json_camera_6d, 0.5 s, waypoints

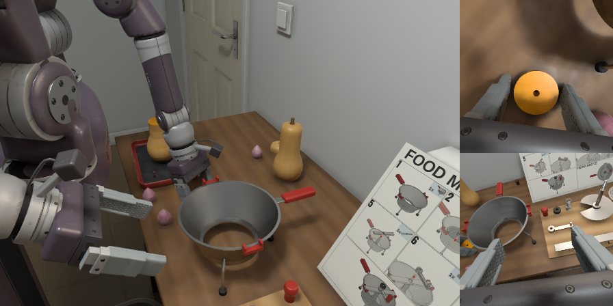R -113 111 470, 78 31 55, 34 53 -78, 94. L -74 116 872, 25 90 36, -55 44 -71, 70. Base. Camera 574, 0 -85 -52
{"right": {"position": [-0.113, 0.111, 0.470], "rotation": [0.529, -0.790, -0.310, 0.339, 0.532, -0.776], "gripper": 0.094}, "left": {"position": [-0.074, 0.116, 0.872], "rotation": [0.793, 0.022, -0.609, -0.555, 0.440, -0.706], "gripper": 0.070}, "base": [0.000, 0.000, 0.000]}

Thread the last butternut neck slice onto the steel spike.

{"right": {"position": [-0.113, 0.111, 0.470], "rotation": [0.528, -0.790, -0.310, 0.339, 0.531, -0.776], "gripper": 0.094}, "left": {"position": [-0.074, 0.116, 0.872], "rotation": [0.792, 0.021, -0.610, -0.555, 0.441, -0.706], "gripper": 0.065}, "base": [0.000, 0.000, 0.000]}
